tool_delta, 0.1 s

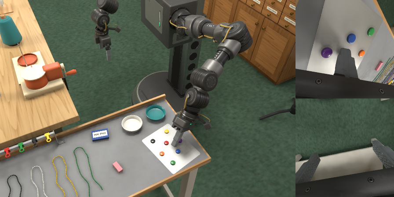R -235 901 1222, 0 100 0, 46 0 -89, 110. L 109 931 645, -38 81 -44, -53 -58 -61, 0. Camera 946, 0 72 69, 100 0 0

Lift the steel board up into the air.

R500501500500500500500 L515468484502500500501
